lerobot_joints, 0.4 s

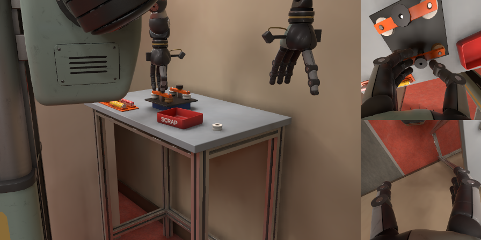R joints 118 -6 -117 72 -70 36 78, 563 61 183, 0 0 -100, 0 100 0, 126, tips 0 -75 145, 23 74 147, 0 74 147, -23 74 147. L joints -17 138 -38 112 -21 25 -154, 340 589 91, 0 -1 -100, -5 -100 1, 33, tips 0 27 145, 23 -24 146, 0 -24 147, -23 -24 146. Torso joints 729. Base. Camera 24 -720 353, 27 92 -28, 96 -29 -1
{"right_j1.pos": 118.2, "right_j2.pos": -6.1, "right_j3.pos": -117.3, "right_j4.pos": 72.2, "right_j5.pos": -69.6, "right_j6.pos": 35.7, "right_j7.pos": 77.9, "right_grip.pos": 100, "right_thumb_x.pos": 0.0, "right_thumb_y.pos": -75.3, "right_thumb_z.pos": 145.1, "right_index_x.pos": 23.0, "right_index_y.pos": 73.6, "right_index_z.pos": 146.7, "right_middle_x.pos": 0.0, "right_middle_y.pos": 73.6, "right_middle_z.pos": 146.7, "right_ring_x.pos": -23.0, "right_ring_y.pos": 73.6, "right_ring_z.pos": 146.7, "left_j1.pos": -16.9, "left_j2.pos": 137.8, "left_j3.pos": -38.4, "left_j4.pos": 111.7, "left_j5.pos": -20.6, "left_j6.pos": 25.2, "left_j7.pos": -154.0, "left_grip.pos": 26, "left_thumb_x.pos": 0.0, "left_thumb_y.pos": 26.6, "left_thumb_z.pos": 144.7, "left_index_x.pos": 23.0, "left_index_y.pos": -24.1, "left_index_z.pos": 146.1, "left_middle_x.pos": 0.0, "left_middle_y.pos": -24.2, "left_middle_z.pos": 146.5, "left_ring_x.pos": -23.0, "left_ring_y.pos": -24.1, "left_ring_z.pos": 146.3, "t1.pos": 728.5, "forward.pos": 0.0, "left.pos": 0.0, "turn_left.pos": 0.0}

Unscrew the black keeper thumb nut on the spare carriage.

{"right_j1.pos": 118.2, "right_j2.pos": -6.1, "right_j3.pos": -117.3, "right_j4.pos": 72.2, "right_j5.pos": -69.6, "right_j6.pos": 35.7, "right_j7.pos": 78.0, "right_grip.pos": 100, "right_thumb_x.pos": 0.0, "right_thumb_y.pos": -75.3, "right_thumb_z.pos": 145.1, "right_index_x.pos": 23.0, "right_index_y.pos": 73.6, "right_index_z.pos": 146.8, "right_middle_x.pos": 0.0, "right_middle_y.pos": 73.6, "right_middle_z.pos": 146.8, "right_ring_x.pos": -23.0, "right_ring_y.pos": 73.6, "right_ring_z.pos": 146.8, "left_j1.pos": -15.8, "left_j2.pos": 136.7, "left_j3.pos": -37.9, "left_j4.pos": 111.6, "left_j5.pos": -22.5, "left_j6.pos": 25.2, "left_j7.pos": -146.8, "left_grip.pos": 8, "left_thumb_x.pos": 0.0, "left_thumb_y.pos": 18.4, "left_thumb_z.pos": 144.7, "left_index_x.pos": 23.0, "left_index_y.pos": -17.3, "left_index_z.pos": 146.1, "left_middle_x.pos": 0.0, "left_middle_y.pos": -18.2, "left_middle_z.pos": 146.3, "left_ring_x.pos": -23.0, "left_ring_y.pos": -17.3, "left_ring_z.pos": 146.2, "t1.pos": 728.5, "forward.pos": 0.1, "left.pos": 0.1, "turn_left.pos": 0.0}
